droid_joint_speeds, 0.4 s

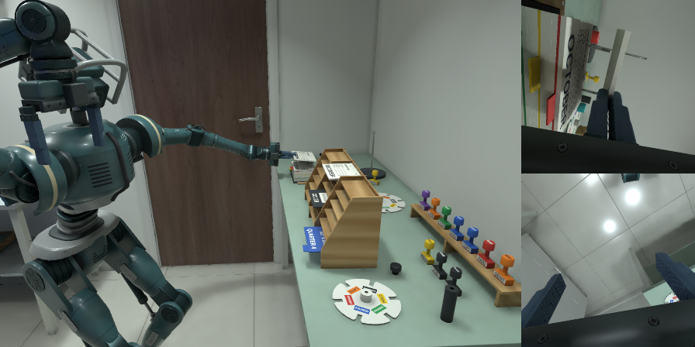R joints -8 136 37 88 -42 109 -154, 356 -323 447, 0 0 -100, 0 100 0, 110. L joints 19 80 -43 48 -130 -26 134, 485 786 117, 94 32 -11, 11 3 99, 4. Torso joints 323. Base. Camera 878 -765 594, -33 88 -33, 94 33 -4

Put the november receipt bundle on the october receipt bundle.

[0.00, 0.00, 0.00, 0.00, 0.00, 0.00, 0.00, 0.00, -0.01, -0.02, 0.00, -0.02, 0.02, -0.02, -0.03, 1.00, 0.000, 0.000, 0.000, 0.000]
